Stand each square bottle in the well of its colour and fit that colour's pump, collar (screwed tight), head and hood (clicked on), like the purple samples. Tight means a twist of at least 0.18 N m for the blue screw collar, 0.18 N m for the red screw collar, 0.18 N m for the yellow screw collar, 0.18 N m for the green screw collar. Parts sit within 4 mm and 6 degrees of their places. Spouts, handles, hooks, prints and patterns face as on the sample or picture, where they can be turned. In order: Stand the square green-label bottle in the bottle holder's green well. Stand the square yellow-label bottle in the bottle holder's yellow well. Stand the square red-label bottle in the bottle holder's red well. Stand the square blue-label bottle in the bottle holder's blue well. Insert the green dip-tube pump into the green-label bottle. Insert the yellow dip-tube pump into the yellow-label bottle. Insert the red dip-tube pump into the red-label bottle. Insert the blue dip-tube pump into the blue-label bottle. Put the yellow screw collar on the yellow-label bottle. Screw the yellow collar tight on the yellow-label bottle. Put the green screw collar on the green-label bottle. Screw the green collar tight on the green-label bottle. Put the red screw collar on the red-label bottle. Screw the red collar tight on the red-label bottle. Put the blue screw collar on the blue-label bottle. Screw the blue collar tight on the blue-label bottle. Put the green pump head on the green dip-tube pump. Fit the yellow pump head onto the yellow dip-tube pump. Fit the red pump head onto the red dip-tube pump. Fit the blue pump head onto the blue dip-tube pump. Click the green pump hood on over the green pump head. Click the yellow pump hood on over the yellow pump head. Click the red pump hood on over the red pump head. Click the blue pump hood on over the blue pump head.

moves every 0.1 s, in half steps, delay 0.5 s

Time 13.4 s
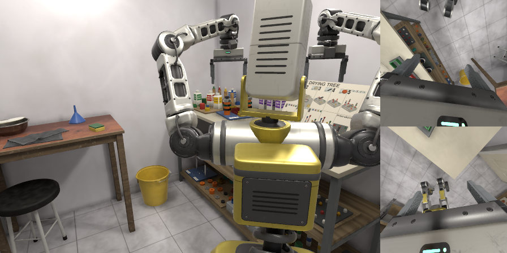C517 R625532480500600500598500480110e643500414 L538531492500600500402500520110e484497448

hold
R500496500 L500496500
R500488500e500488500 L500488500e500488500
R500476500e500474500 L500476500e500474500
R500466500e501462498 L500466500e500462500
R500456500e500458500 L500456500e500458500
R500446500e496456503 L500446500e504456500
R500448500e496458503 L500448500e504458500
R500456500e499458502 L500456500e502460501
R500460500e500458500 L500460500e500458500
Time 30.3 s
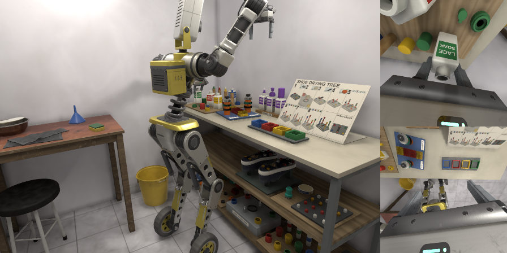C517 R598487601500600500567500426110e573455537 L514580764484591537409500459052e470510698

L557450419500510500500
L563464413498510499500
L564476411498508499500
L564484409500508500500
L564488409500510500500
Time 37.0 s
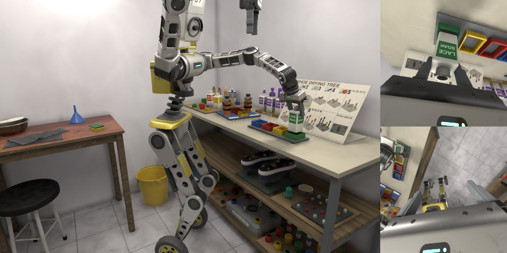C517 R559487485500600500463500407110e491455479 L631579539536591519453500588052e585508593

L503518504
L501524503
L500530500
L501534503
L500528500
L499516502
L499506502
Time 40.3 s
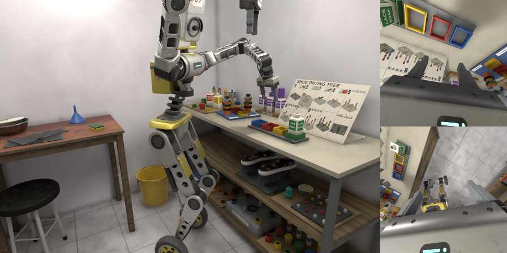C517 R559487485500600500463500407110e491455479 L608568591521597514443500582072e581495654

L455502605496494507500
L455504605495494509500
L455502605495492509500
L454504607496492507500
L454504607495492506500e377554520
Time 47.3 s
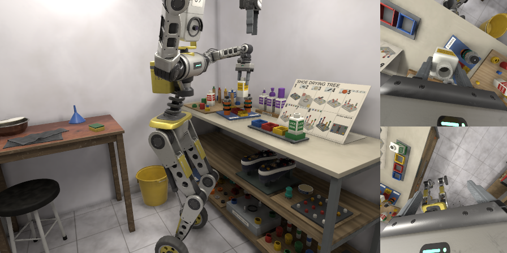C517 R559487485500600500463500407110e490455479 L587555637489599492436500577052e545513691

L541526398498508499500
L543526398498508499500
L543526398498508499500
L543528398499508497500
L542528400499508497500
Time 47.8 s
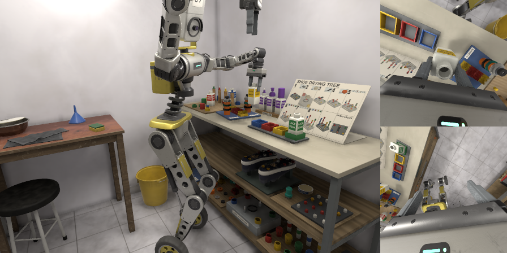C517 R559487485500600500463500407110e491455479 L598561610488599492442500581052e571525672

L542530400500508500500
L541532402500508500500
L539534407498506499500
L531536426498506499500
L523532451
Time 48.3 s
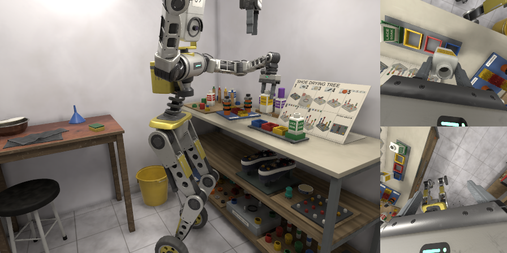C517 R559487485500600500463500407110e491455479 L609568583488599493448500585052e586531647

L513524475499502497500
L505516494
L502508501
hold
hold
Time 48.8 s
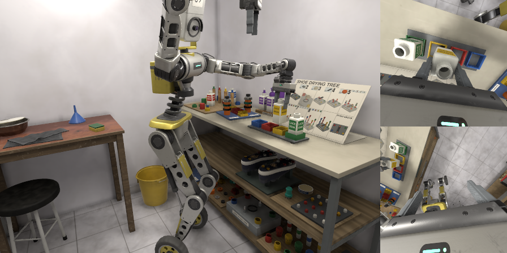C517 R559487485500600500463500407110e491455479 L619577560487599494453499588052e590532624

L500512500
L501522498
L499526497499502502500
L500526500
L500526500500500500500
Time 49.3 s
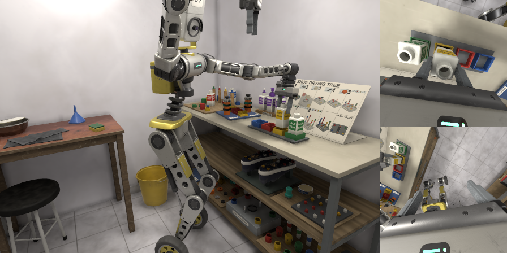C517 R559487485500600500463500407110e491455479 L620580558488599494453500588052e590533623

L500526500
L500518500
L500510500
hold
L500502500
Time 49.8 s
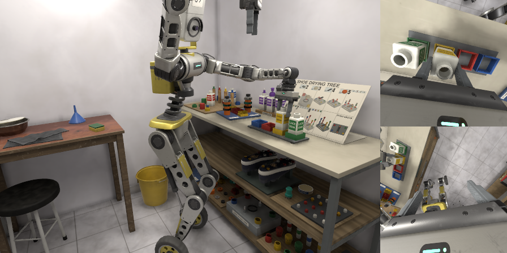C517 R559487485500600500463500407110e491455479 L620586558487599493454500589052e589536623

hold
hold
L500502500500500500520
hold
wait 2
L500486500
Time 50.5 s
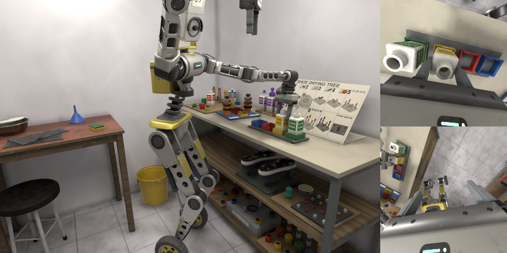C517 R559487486500600500463500407110e491455479 L620589557488599493454500589052e589537622

L500464500
L501446503500498500500
L496438507500494500500
L490440524500488500500
L480450548501482498500
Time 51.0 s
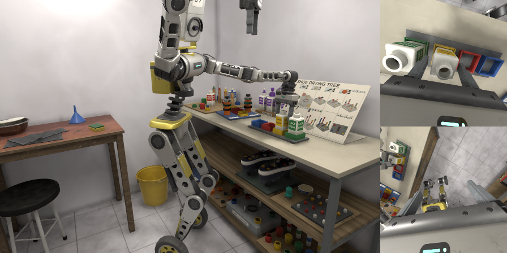C517 R559487485500600500463500407110e491455479 L620589558488599494454500589072e589537622

L472464573501474498500
L464474592502470501500
L460482601502468501500
L458488604503468499500
L455492605503468499500
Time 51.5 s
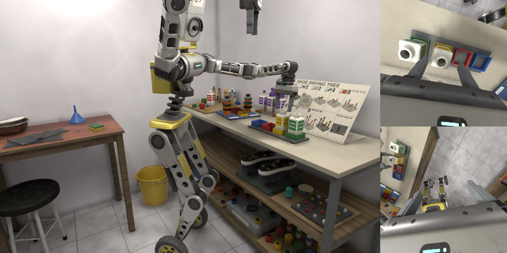C517 R559487485500600500463500407110e491455479 L618575561489599493448500586072e590531629

L457496606502468501500
L457498606502468501500
L458500604502466501500
L458500604503466499500
L458500604503468499500
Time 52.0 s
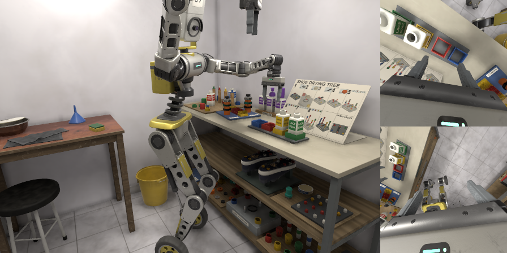C517 R559487485500600500463500407110e491455479 L608569586493599491427501568072e581530657

L457502606502468501500
L457502606502468501500
L457500606503468499500
L458500604503468499500
L458502604502468501500e388442521
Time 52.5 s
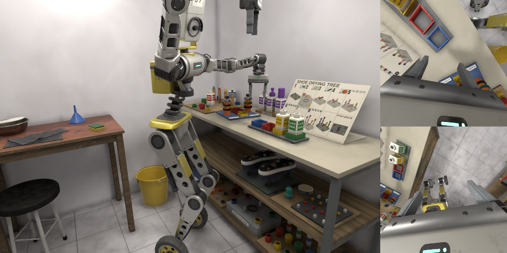C517 R559487485500600500463500407110e491455479 L597568614497600491410501543072e560522683

L457502606502468501500e386450511
L457502606502468501500e394454500
L457500606504468502500e404464494
L457502606504466500500
L459502607503466499500
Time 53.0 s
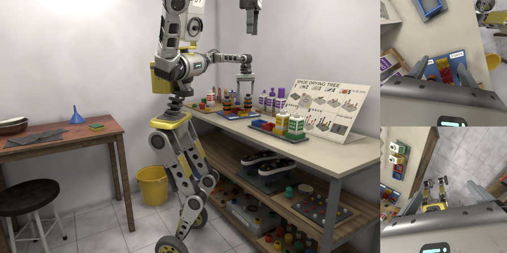C517 R559487485500600500463500407110e491455479 L585569642500600492401501514072e530505695

L457502606502468501500
L458502604504468502500
L458502604504468502500
L457502606504468502500e463500488
L457502606504468502500
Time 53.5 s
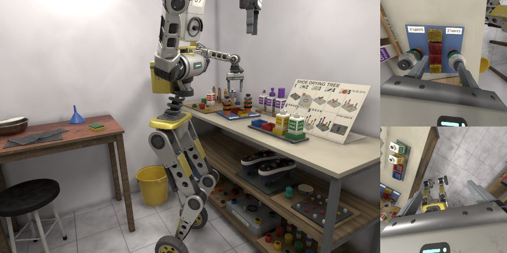C517 R559487486500600500463500407110e491455479 L573569670501600494401500484072e504496693

L458504604502468501500
L458504604502468501500
L457504606504468502500
L457504606504468502500
L458504604504468502500e507518508
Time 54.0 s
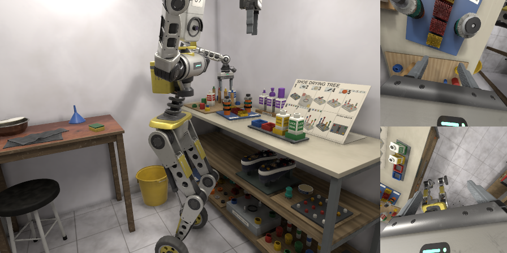C517 R559487485500600500463500407110e491455479 L562570698502600496410500456072e492494689

L459506602504468502500e514524512
L457508602502468501500
L463510589501474503500
L472512567502482501500
L485514542502492501500
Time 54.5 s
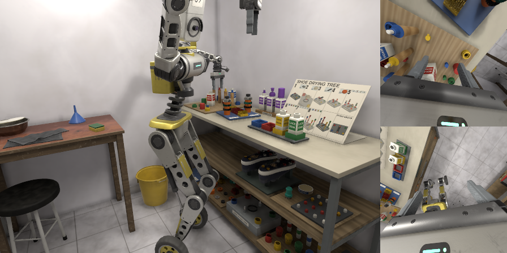C517 R559487485500600500463500407110e491455479 L550571726502600498427500431072e491496690

L494512517
L500508504502500501500
L500504500
hold
L500502500
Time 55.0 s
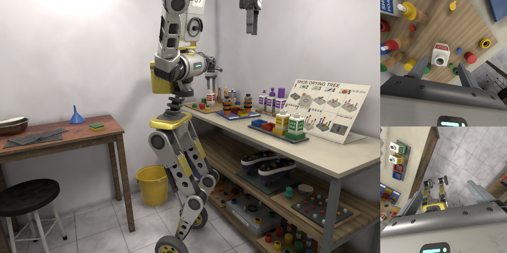C517 R559487486500600500463500407110e491455479 L541574748501600499445500416072e498503693

hold
hold
hold
L502504496
L503514495500498500500
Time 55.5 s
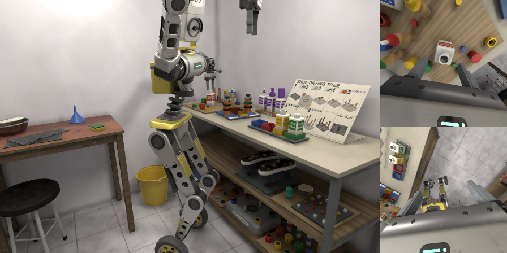C517 R559487485500600500463500407110e491455479 L540575749500600500445500416072e498503693

L502532496
L503548499
L500554500
L500550500
L500534500
L500518500
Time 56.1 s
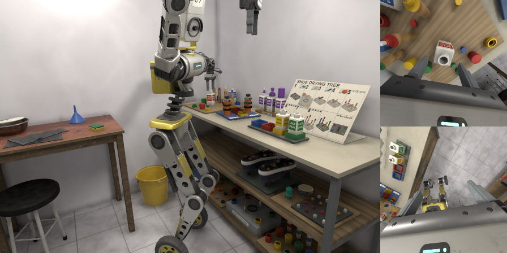C517 R559487485500600500463500407110e491455479 L541577749500600500446500416072e498504693

L500508500
L500502500
hold
L497500501500500500477
hold
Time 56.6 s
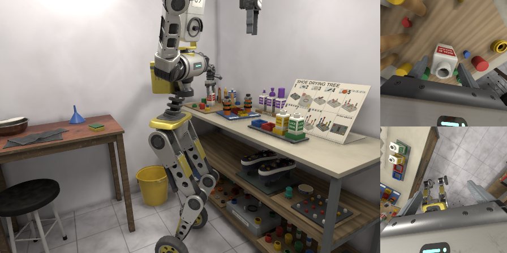C517 R559487486500600500463500407110e491455479 L541589749500600500446500416072e500509695

L500500500
hold
hold
L500500500500500500496
hold
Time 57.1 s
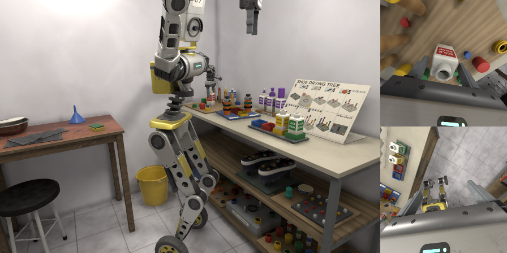C517 R559487485500600500463500407110e491455479 L541590749500600500446500416054e500509695

hold
L501476498
L502450496
L506426485500502500500e480464490
L510412471e473458486
L517408455500504500500
L526414437500506500500
L531428422498506499500
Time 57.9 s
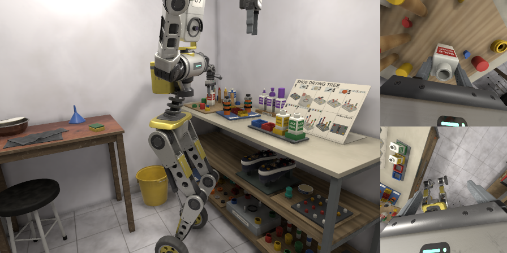C517 R559487486500600500463500407110e491455479 L541585748500600500446500416052e499506694

L534440412498508499500
L537454406498508499500
L539462401497508501500
L541470398497508501500e496478487
L541476398500508500500e500484491
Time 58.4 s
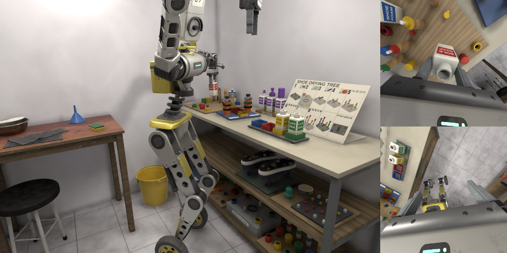C517 R559487485500600500463500407110e490455479 L546562735500600501442501418052e492493689

L541482398500508500500
L542486396498510499500e512500506
L543492394498510499500e519516516
L542492396498510499500e532512516
L542496396498508499500
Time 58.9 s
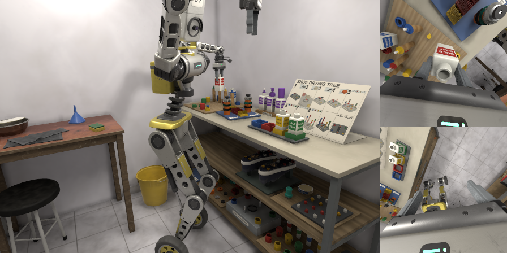C517 R559487485500600500463500407110e491455479 L557552709500600501436500423052e490485684

L542498396498508499500
L542500396500510500500
L542502396500510500500
L542504396498508499500
L542504396498508499500
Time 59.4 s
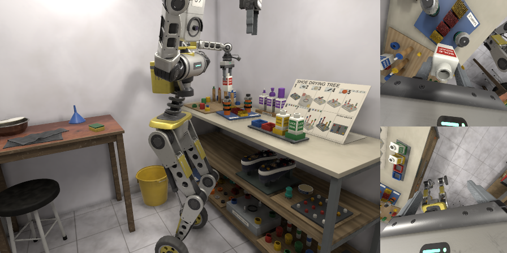C517 R559487486500600500463500407110e490455479 L567550684500600500430500428052e494486686

L542506396498510499500
L540508399498510499500e623566505
L533508418500506500500e606574503
L523506442500504500500e586578495
L519504454498504499500e580606489
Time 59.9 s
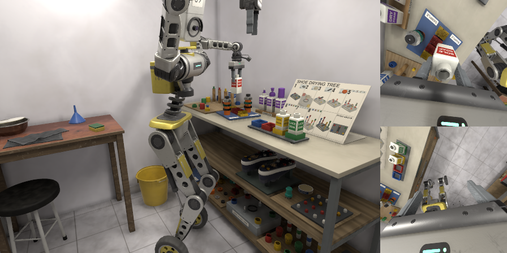C517 R559487485500600500463500407110e491455479 L579550653500600501424501435052e518487691

L517504457498504499500e583638475
L522506453500504500500e590640452
L525510439500504500500e586600438
L528508424500508500500e581548434
L533512414500508500500e576522431
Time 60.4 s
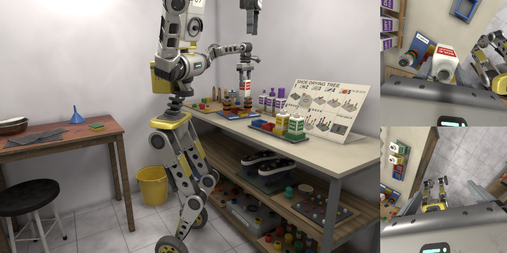C517 R559487485500600500463500407110e491455479 L587552633500600500420500439052e545508691

L538518405500508500500e574510426
L541524398500510500500e569498423
L540528397498510499500e560490423
L539534398498508499500e550482429
L539542403498508499500e543478430
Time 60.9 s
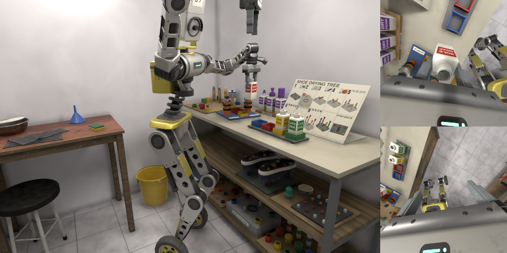C517 R559487485500600500463500407110e490455479 L593554619500600500418500443052e563529679

L537552411498508499500e534490434
L531564422498508499500
L522570444
L512566468
L505550487
